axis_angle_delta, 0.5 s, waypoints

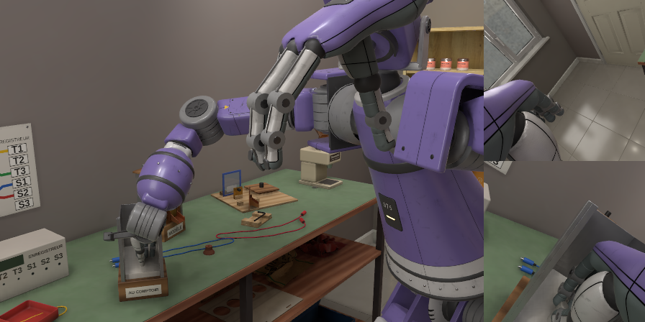R 476 -400 103, -3 -34 -94, -14 -93 34, 1, tips 16 38 124, 21 57 126, 5 51 124, -12 49 122. L 424 397 529, 0 0 -100, -100 0 0, 96, tips 15 12 123, 21 -106 124, 4 -106 125, -13 -107 122. Base. Camera 629 748 611, -34 -91 -23, -94 35 -2

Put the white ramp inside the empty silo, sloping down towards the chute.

right position: 0.0 -0.2 -0.1; rotation: -0.99 -0.14 -0.03 0.2; gripper: 0.0; thumb: -0.1 0.8 -0.2; index: -0.1 -1.0 -0.4; middle: 0.0 -0.3 -0.2; ring: 0.0 0.1 0.0
left position: 0.0 0.0 -0.1
base: 0.0 0.0 0.0
